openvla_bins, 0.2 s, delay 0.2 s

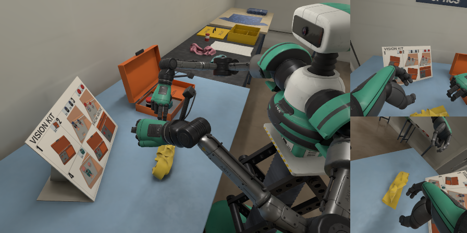R -46 0 993, -6 81 58, -18 56 -81, 56, tips 15 11 125, 24 82 125, 6 82 125, -10 40 66, -22 39 59. L -75 45 708, -9 19 98, 99 14 6, 28, tips 15 -25 124, 24 -68 125, 6 -68 125, -10 -40 66, -21 -39 60. Base. Camera 1555, 6 -82 -57

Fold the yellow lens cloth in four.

127 146 137 128 123 125 149 128 128 128 128 128 128 128 128 128 128 128 128 128 128 128 124 124 142 141 131 128 75 128 128 128 128 128 128 128 128 128 128 128 128 128 128 128 128 128 128
